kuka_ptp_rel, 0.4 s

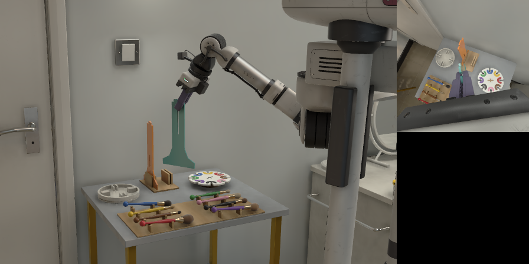R joints 61 76 -56 97 -110 95 11, 832 -157 1089, 50 12 -86, 24 -97 0, 4. Torso joints 668. Camera -276 965 1377, 66 -72 -23, -74 -68 1

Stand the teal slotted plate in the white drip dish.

PTP_REL {A1 -5.40, A2 0.39, A3 -0.21, A4 -5.27, A5 5.84, A6 -2.19, A7 -13.79}
GRIP(0.0)
